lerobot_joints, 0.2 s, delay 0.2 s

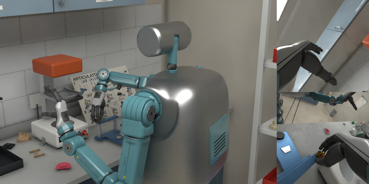R joints 71 27 -53 58 95 -90 -76, 542 -180 1021, 0 0 -100, -17 98 0, 29, tips 15 25 124, 24 69 125, 6 69 125. L joints 4 7 -2 119 2 21 -1, 497 217 1236, 97 -6 22, 23 8 -97, 96, tips 15 12 123, 21 -106 124, 4 -106 125. Torso joints 384. Base. Camera -610 1304 1735, 50 -81 -29, -85 -52 -1
{"right_j1.pos": 70.7, "right_j2.pos": 27.4, "right_j3.pos": -53.3, "right_j4.pos": 58.1, "right_j5.pos": 94.9, "right_j6.pos": -90.4, "right_j7.pos": -75.5, "right_grip.pos": 30, "right_thumb_x.pos": 15.0, "right_thumb_y.pos": 25.1, "right_thumb_z.pos": 124.1, "right_index_x.pos": 24.1, "right_index_y.pos": 68.9, "right_index_z.pos": 125.3, "right_middle_x.pos": 6.0, "right_middle_y.pos": 69.2, "right_middle_z.pos": 125.3, "left_j1.pos": 4.3, "left_j2.pos": 6.7, "left_j3.pos": -2.0, "left_j4.pos": 119.1, "left_j5.pos": 2.2, "left_j6.pos": 21.1, "left_j7.pos": -1.0, "left_grip.pos": 100, "left_thumb_x.pos": 15.2, "left_thumb_y.pos": 12.0, "left_thumb_z.pos": 123.1, "left_index_x.pos": 21.2, "left_index_y.pos": -105.7, "left_index_z.pos": 124.2, "left_middle_x.pos": 4.1, "left_middle_y.pos": -106.3, "left_middle_z.pos": 125.3, "t1.pos": 383.7, "forward.pos": 0.0, "left.pos": 0.0, "turn_left.pos": 0.0}

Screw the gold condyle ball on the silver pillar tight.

{"right_j1.pos": 70.6, "right_j2.pos": 27.5, "right_j3.pos": -53.4, "right_j4.pos": 58.3, "right_j5.pos": 94.8, "right_j6.pos": -90.2, "right_j7.pos": -75.4, "right_grip.pos": 21, "right_thumb_x.pos": 15.0, "right_thumb_y.pos": 29.3, "right_thumb_z.pos": 124.1, "right_index_x.pos": 24.1, "right_index_y.pos": 63.9, "right_index_z.pos": 125.3, "right_middle_x.pos": 6.0, "right_middle_y.pos": 63.8, "right_middle_z.pos": 125.3, "left_j1.pos": 4.3, "left_j2.pos": 6.8, "left_j3.pos": -2.0, "left_j4.pos": 119.1, "left_j5.pos": 2.2, "left_j6.pos": 21.1, "left_j7.pos": -1.0, "left_grip.pos": 100, "left_thumb_x.pos": 15.2, "left_thumb_y.pos": 12.0, "left_thumb_z.pos": 123.1, "left_index_x.pos": 21.2, "left_index_y.pos": -105.7, "left_index_z.pos": 124.2, "left_middle_x.pos": 4.1, "left_middle_y.pos": -106.3, "left_middle_z.pos": 125.3, "t1.pos": 383.7, "forward.pos": 0.0, "left.pos": 0.2, "turn_left.pos": 0.0}
